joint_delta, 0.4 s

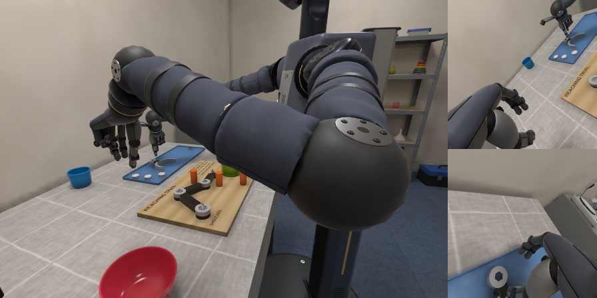R joints 71 32 -86 52 44 -80 102, 678 -391 809, 0 0 -100, 30 -95 0, 58, tips 15 10 124, 24 83 125, 6 83 125, -10 41 66, -21 39 60. L joints 52 66 -42 115 80 -63 2, 521 243 1014, 10 -9 -99, -76 63 -14, 35, tips 15 -21 125, 24 -72 126, 6 -72 126, -10 -40 66, -21 -39 60. Torso joints 681. Base. Camera 292 697 1185, 2 -95 -32, -100 -2 -2

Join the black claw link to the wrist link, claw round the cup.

R499505500506499500501500t500501500i499500500m500500500r500500500l500500499 L501497499500497498503500t500501500i500500500m500500500r500499500l500500500 B500500525
